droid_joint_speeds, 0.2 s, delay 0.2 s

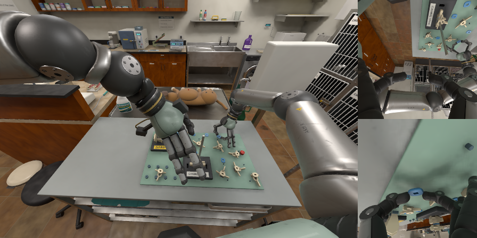R joints 94 36 -133 50 -64 55 -97, 582 -365 27, -22 42 -88, -91 -41 3, 22, tips 0 -23 130, 23 98 133, 0 17 131, -23 89 139. L joints 126 31 -92 126 -40 31 18, 333 -93 366, -15 -59 -79, 97 -24 0, 38, tips 0 29 129, 23 -101 131, 0 -27 131, -23 -101 131. Torso joints 783. Base. Camera 139 -16 636, 73 -13 -67, -18 -98 0

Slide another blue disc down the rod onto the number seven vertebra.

[0.42, 0.31, 0.31, 0.93, -0.31, -0.25, 0.25, 0.94, 0.000, 0.000, 0.000, 0.000, 0.008, -0.010, 0.000, 0.000, 0.000, 0.000, 0.018, -0.007, -0.01, 0.00, -0.01, -0.01, 0.00, 0.00, -0.01, 0.69, 0.000, 0.000, 0.000, 0.000, 0.000, 0.000, 0.000, 0.000, 0.000, 0.000, 0.000, 0.000, 0.000, 0.000, 0.000, 0.00]
